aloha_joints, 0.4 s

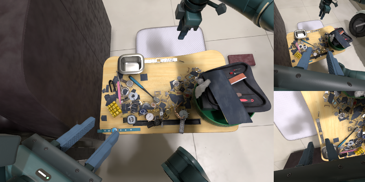R joints 34 40 -20 40 55 -71 -67, 488 -509 205, 12 12 -99, -70 71 1, 30. L joints 19 4 -38 122 38 -88 162, 359 -84 452, 19 -71 -67, -96 -27 1, 40. Torso joints 191. Camera 274 -127 729, 31 -17 -94, -71 -70 -10
[0.325, 0.074, -0.670, 2.130, 0.667, -1.531, 2.835, 0.36, 0.591, 0.705, -0.348, 0.706, 0.968, -1.242, -1.168, 0.28, 0.191]

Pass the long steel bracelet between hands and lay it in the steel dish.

[0.335, 0.069, -0.668, 2.134, 0.672, -1.543, 2.839, 0.36, 0.590, 0.708, -0.341, 0.717, 0.963, -1.254, -1.163, 0.28, 0.172]
